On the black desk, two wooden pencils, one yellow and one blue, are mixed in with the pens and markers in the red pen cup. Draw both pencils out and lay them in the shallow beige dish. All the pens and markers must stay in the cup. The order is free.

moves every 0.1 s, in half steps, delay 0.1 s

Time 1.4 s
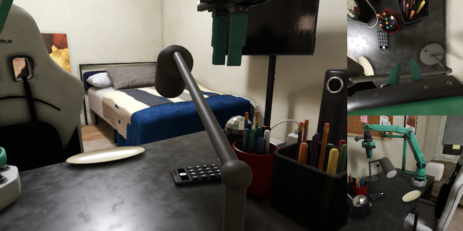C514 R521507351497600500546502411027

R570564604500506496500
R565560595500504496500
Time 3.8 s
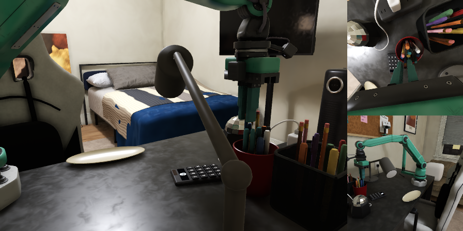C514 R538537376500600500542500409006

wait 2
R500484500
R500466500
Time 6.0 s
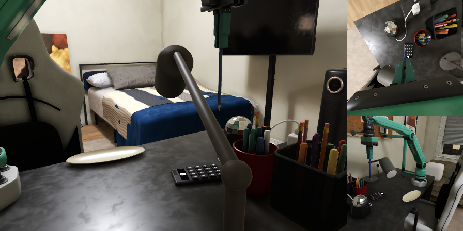C514 R526499398501600500543500410006

R433524626
R423526619501504498500
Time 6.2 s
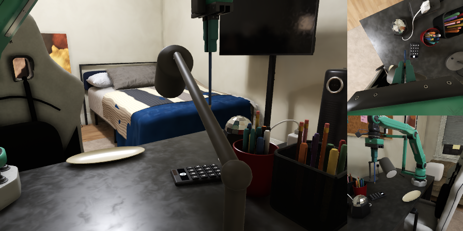C514 R521501408502600501543500410006

R405528601499506502500
R390532581497508505500
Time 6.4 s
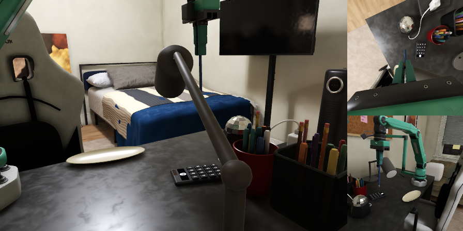C514 R516503418503600501542500409006

R376534556496508509500
R366538534493508510500
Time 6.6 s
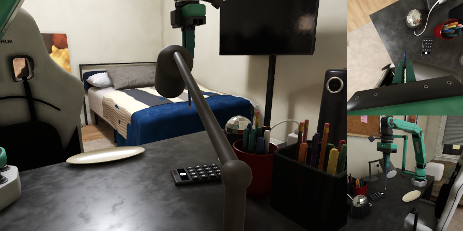C514 R508506425502600501540500408006

R361542513491508514500
R358544496489508515500
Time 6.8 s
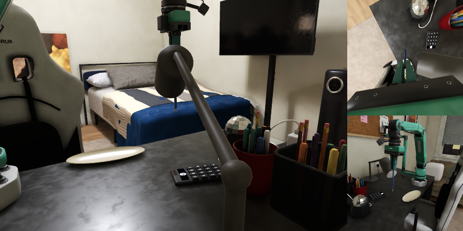C514 R497509429499600500538500407006

R358546481487508514500
R361548471487508514500
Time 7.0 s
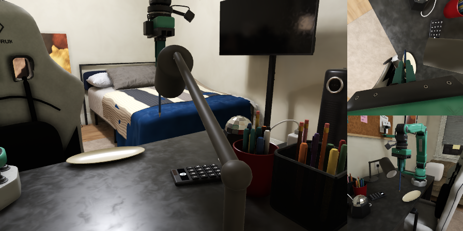C514 R486512429496600497536499407006

R363548466485506513500
R365548462485506513500
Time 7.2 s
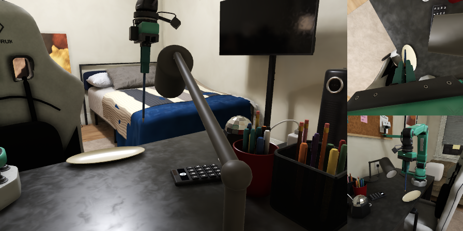C514 R475516428492600494534497406006

R368548461485504513500
R374546462484502510500
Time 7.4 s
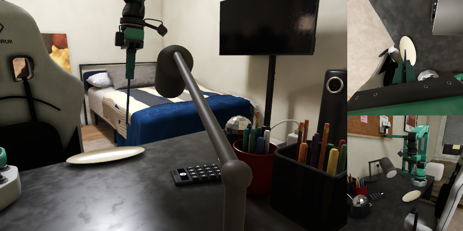C514 R464520425489599490532494406006

R389546467487498509500
R409546472488498506500
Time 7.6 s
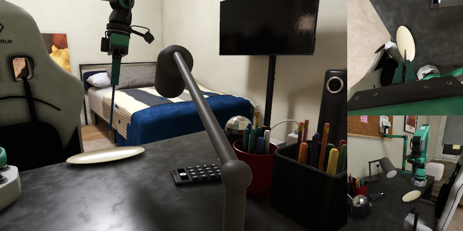C514 R454523422486598486532491406006

R437546479491498505500
R460542485
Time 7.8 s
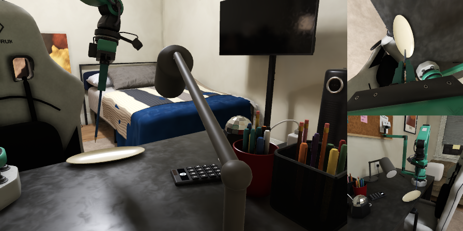C514 R446527420484597483533489406006

R482530491
R493516497
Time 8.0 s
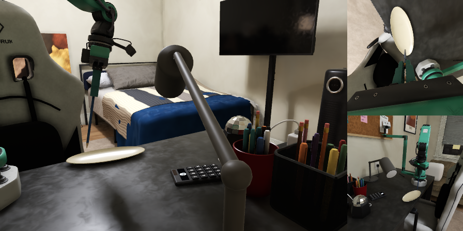C514 R442531419483597481533487406006

hold
hold
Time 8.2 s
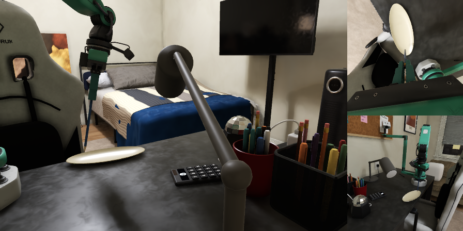C514 R441532418483597481533487407006

hold
R498512499
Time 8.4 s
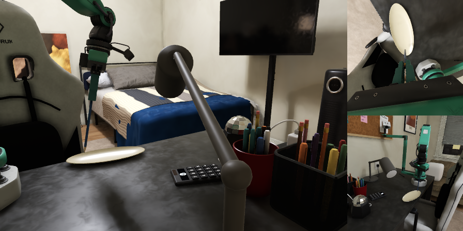C514 R441533418483597481533487407006

R497522501
R496530500
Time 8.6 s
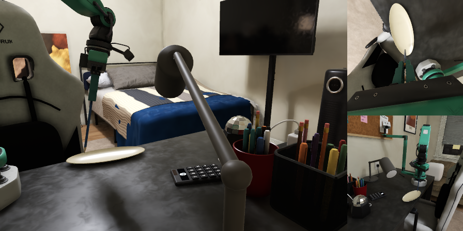C514 R441533418483597481533487407006

R497530501
R504522502
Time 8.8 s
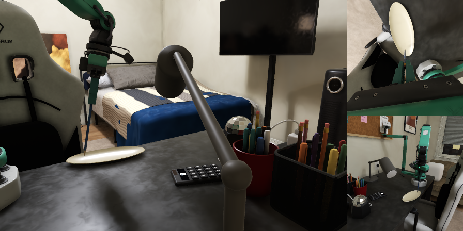C514 R440536418483597481533487407006

R510514503
R520508505
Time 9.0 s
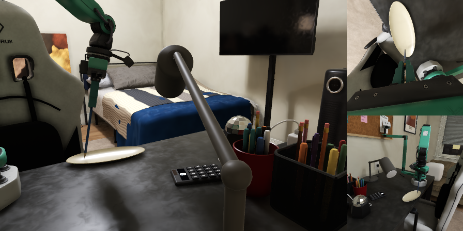C514 R440538418483597480533487407006

R528506507502500501500
R536508508503500499500
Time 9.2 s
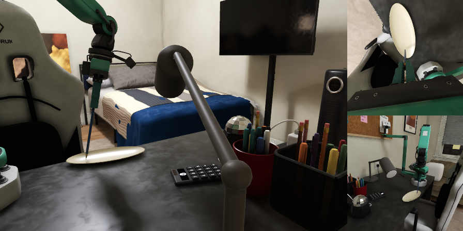C514 R442538419483597481533487407006

R544512510505500498500
R556520513509500495500
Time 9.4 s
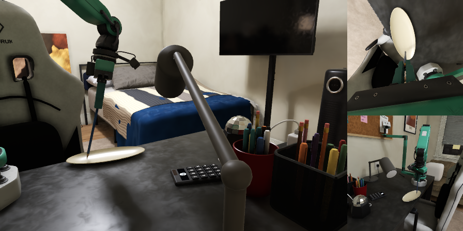C514 R445539419483597481533488406006

R566528514510500494500
R577542515514498489500
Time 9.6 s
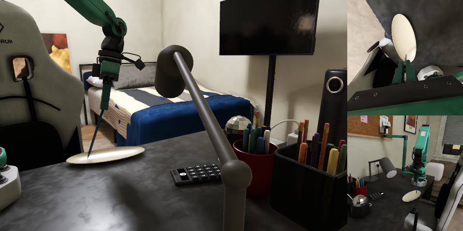C514 R450540420483597484533490406007

R582558515516498485500
R576578512518498482500
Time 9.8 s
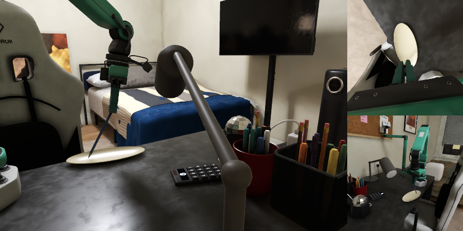C514 R456543421486598487533492406007

R565592509518498480500
R547600505516500481500
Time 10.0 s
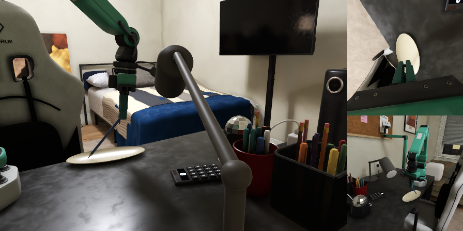C514 R462549422490599492533495406007

R531598504515500483500
R519588502
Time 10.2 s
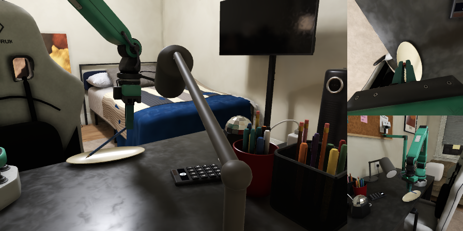C514 R466557422495600496533498406007

R510572503506500492500
R505556503
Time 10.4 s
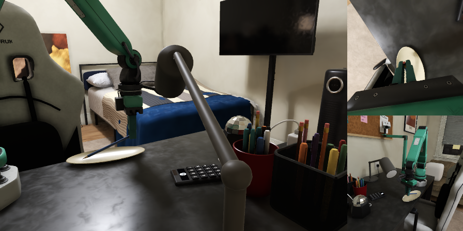C514 R467564423498600499533499406007

R504540502502500496506
R504526502
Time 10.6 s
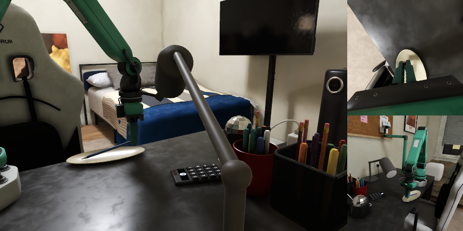C514 R468568423499600499533500406007

hold
hold
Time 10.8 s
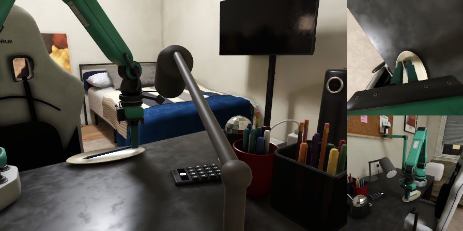C514 R468570423500600500533500406013

hold
hold
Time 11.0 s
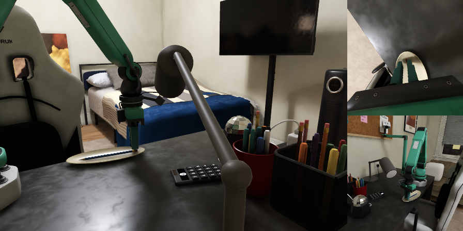C514 R468571423500600500533500406013

R500482500
R501466503
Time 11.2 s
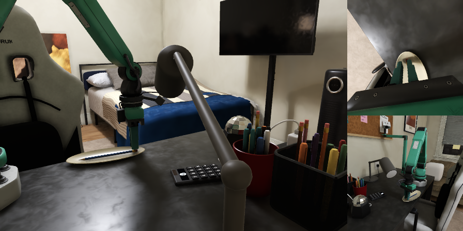C514 R468571423500600500533500406013

R507452517499496502500
R518448533498494504500
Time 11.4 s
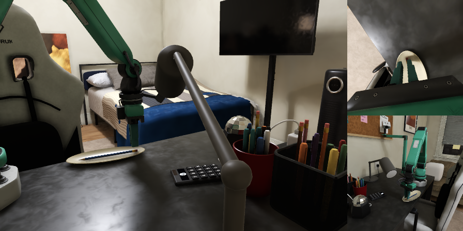C514 R468568423500600500533500406013

R535448557496492505500
R550448571494490508503
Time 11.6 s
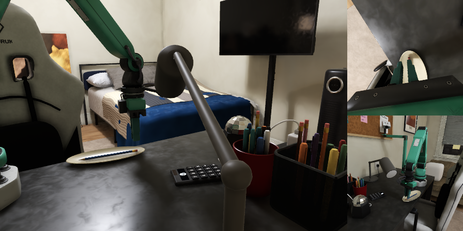C514 R470564426499600499535500406013

R571446578493490510500
R587442577492490512500
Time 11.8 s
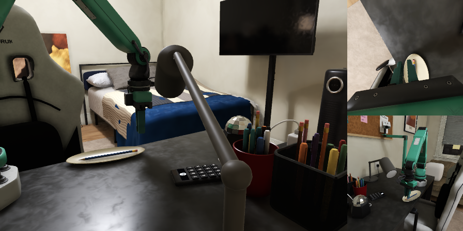C514 R474560432497600498537499407013

R602436564492490512500
R612432545492492512500
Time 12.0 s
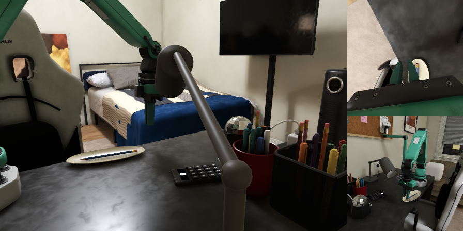C514 R481555438494600495540498408016

R619430519495494511500
R622430494496498509500
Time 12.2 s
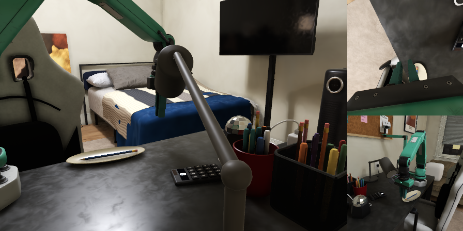C514 R489550441491599493542497409016

R618434466499500506500
R613440441500502504503
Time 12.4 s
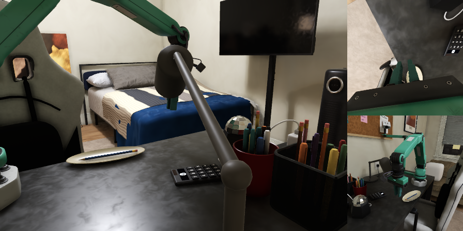C514 R499544441488599491543497410016

R602450416504504502500
R594458401505506498500
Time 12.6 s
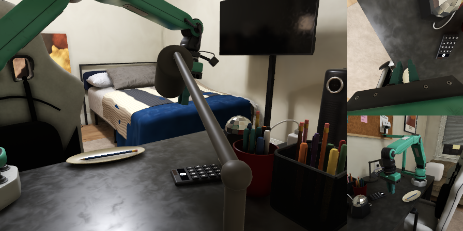C514 R508540436487599492542498409019

R584464389507508495500
R580466383506510492500
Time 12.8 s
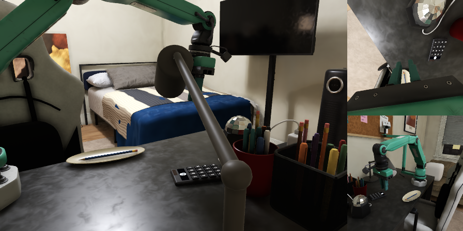C514 R515536428487599493541499409019

R577466380506510492500
R576466379506510492500
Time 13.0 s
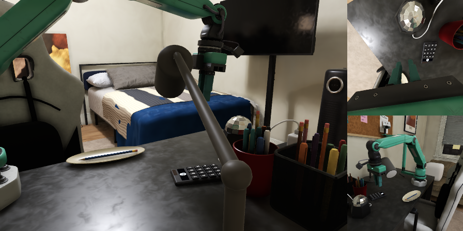C514 R522534419489599495538500408019

R576464379504510491500
R573464380505510489500
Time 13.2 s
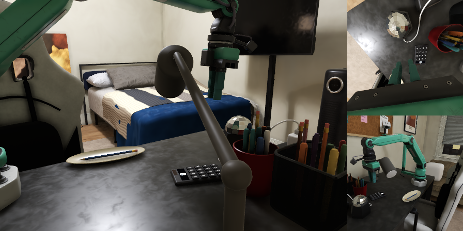C514 R528531409491600497536500407019

R572466382503510488500
R568468386503510490500
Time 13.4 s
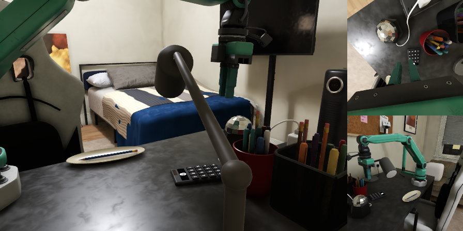C514 R533528400494600498533501406019

R561476396502508492500
R549486411502508492500
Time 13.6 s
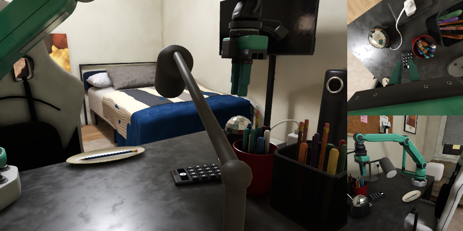C514 R539526391496600499531500405019

R536502433501506494500
R524514454
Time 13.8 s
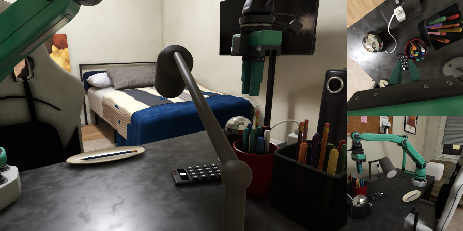C514 R543525384498600500529500404019

R515514474
R509510486501502498500
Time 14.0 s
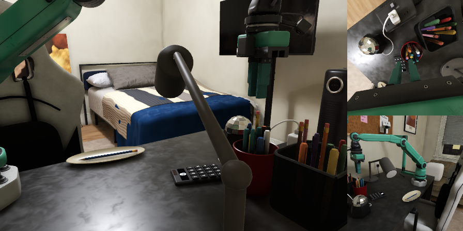C514 R544526380499600500528500404019

hold
hold
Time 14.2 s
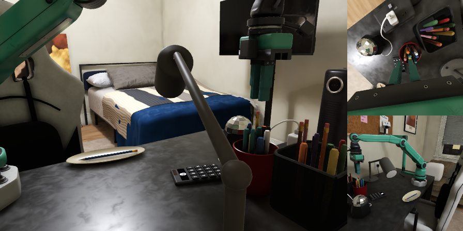C514 R545526379500600500528500404019

hold
R500514500
R499528497
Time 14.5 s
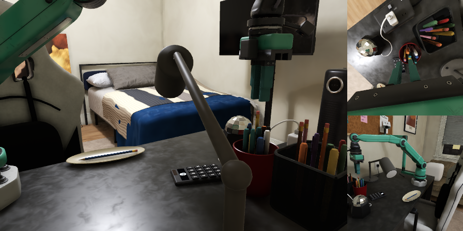C514 R545526379500600500527500404019

R499542497
R501548498
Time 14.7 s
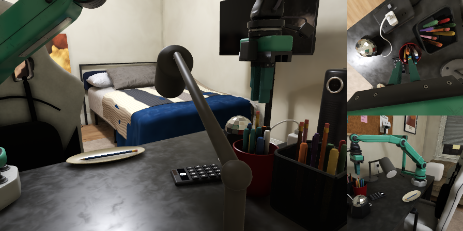C514 R545528379500600500527500404019

R500546500
R500540500
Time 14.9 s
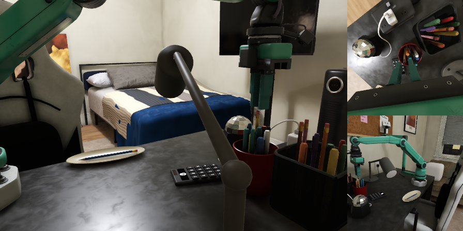C514 R545532379500600500527500404019

R500526500
hold
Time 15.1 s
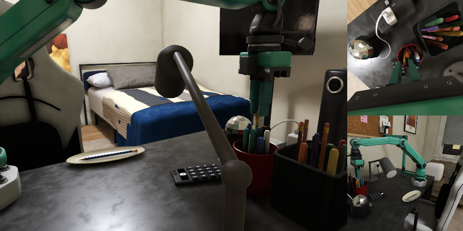C514 R545535379500600500527500404019

R500506500
R500502500500500500488
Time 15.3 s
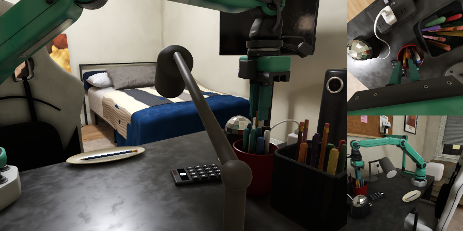C514 R545537379500600500527500404019

hold
hold
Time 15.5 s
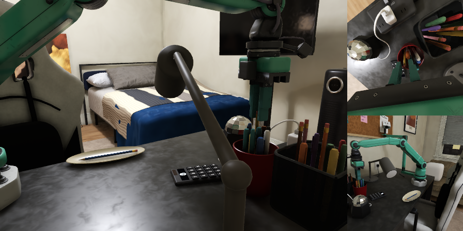C514 R545537379500600500527500404019

hold
hold
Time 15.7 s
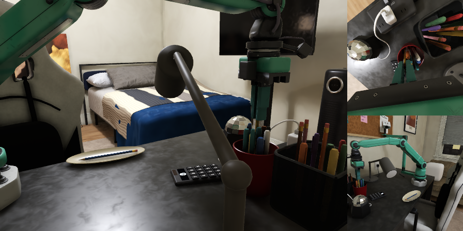C514 R545537379500600500527500404006

hold
R500484500
R500466500
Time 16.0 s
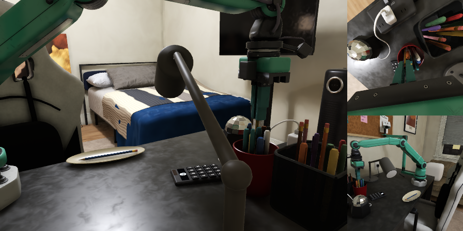C514 R545537379500600500527500404006

R500442500
R498422499501500498500
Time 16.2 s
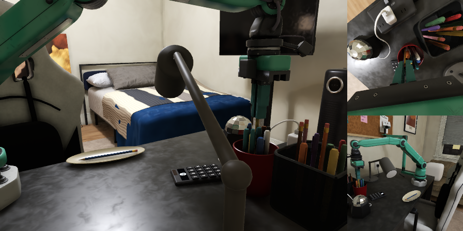C514 R545535379500600500527500404006

R496404500
R494390499500500496500
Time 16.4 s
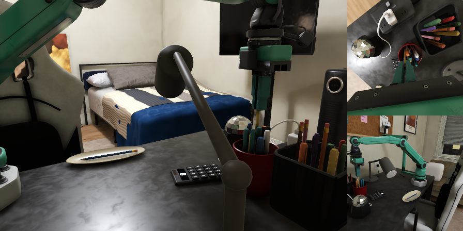C514 R545530379500600500527500404006

R492382498501500494500
R489378499502500492500
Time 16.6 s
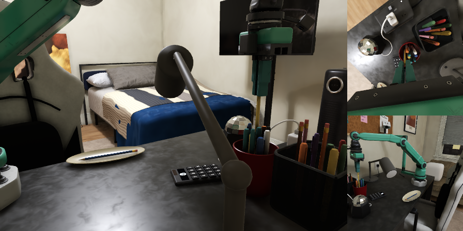C514 R545522379501600500527500404006

R489384499502500492500
R488398501502500492500
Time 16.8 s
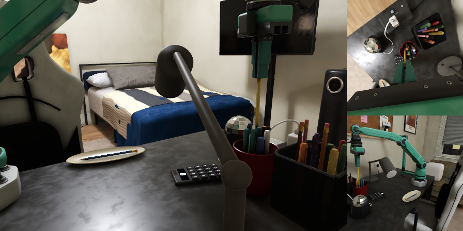C514 R544512378503600500527499404006

R485422508501500494500
R478444518501500494500
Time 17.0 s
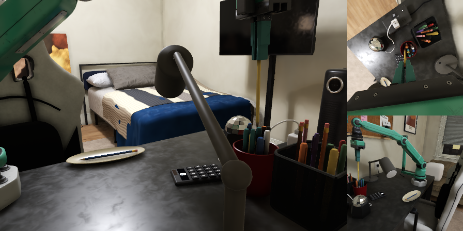C514 R543503378505600501527499404006

R466466535502498492500
R453484551503498490500
